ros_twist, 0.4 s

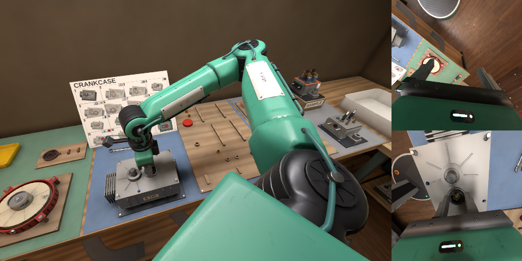R 459 -217 103, 0 0 -100, 86 -51 0, 39. L 465 317 428, 0 0 -100, 0 100 0, 110. Base. Head -49 42. Camera 108 -61 598, 49 -56 -67, -75 -66 0

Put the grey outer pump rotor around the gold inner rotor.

right_twist: {linear: {x: -0.005, y: 0.007, z: 0.000}, angular: {x: 0.00, y: 0.00, z: 0.00}}
right_gripper: {position: 0.029}
left_twist: {linear: {x: 0.000, y: -0.001, z: 0.000}, angular: {x: 0.00, y: 0.00, z: 0.00}}
left_gripper: {position: 0.110}
cmd_vel: {linear: {x: 0.000, y: 0.000}, angular: {z: 0.000}}
head: {pan: 0.00, tilt: 0.00}
